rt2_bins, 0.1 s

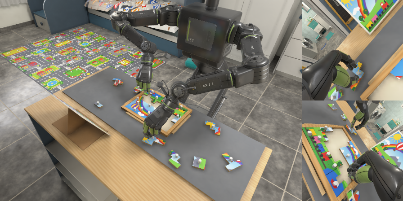R 426 -90 71, 0 0 -100, 87 49 0, 0, tips 15 42 124, 24 51 126, 7 51 125, -10 40 65, -21 39 59. L 627 109 61, 0 1 -100, -95 30 0, 23, tips 15 -28 125, 24 -65 126, 7 -65 125, -9 -40 66, -21 -39 60. Base. Camera 1093 454 732, -60 -47 -65, -63 78 3

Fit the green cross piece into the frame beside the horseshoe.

0 128 128 128 128 128 128 255 128 128 128 128 128 128 128 128 128 128 128 128 128 128 128 128 128 128 128 128 128 199 128 126 128 128 129 128 128 128 128 128 128 128 128 128 128 128 128 128
